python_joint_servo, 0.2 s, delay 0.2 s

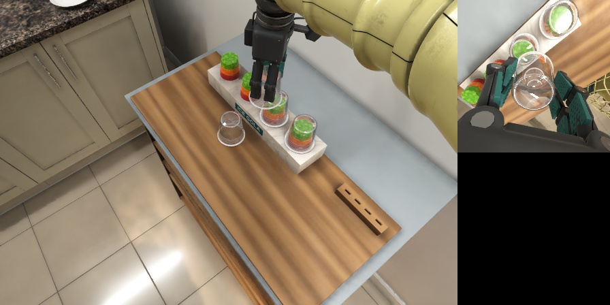R joints 139 18 40 88 -39 -71 -56, 788 -83 1096, -1 0 -100, -100 -9 1, 59. Torso joints 551. Camera 360 -203 1566, 44 23 -87, 41 -91 -3
arm.servo_j([2.427, 0.313, 0.698, 1.541, -0.683, -1.245, -0.973])
arm.gripper.move(0.059)
torso.move(0.551)

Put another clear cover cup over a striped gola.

arm.servo_j([2.291, 0.179, 0.729, 1.300, -0.664, -1.278, -1.007])
